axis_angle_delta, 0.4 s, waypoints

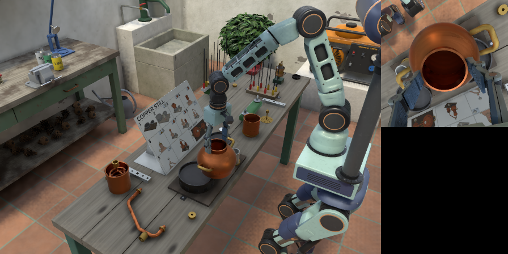R 410 206 971, 1 -1 -100, 26 97 -1, 84. Base. Camera -81 1141 1787, 45 -69 -57, -84 -54 -2

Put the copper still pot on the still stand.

position: 0.3 0.3 -0.2; rotation: 0.94 -0.27 0.19 0.2; gripper: 7.2
base: 0.0 0.0 0.0
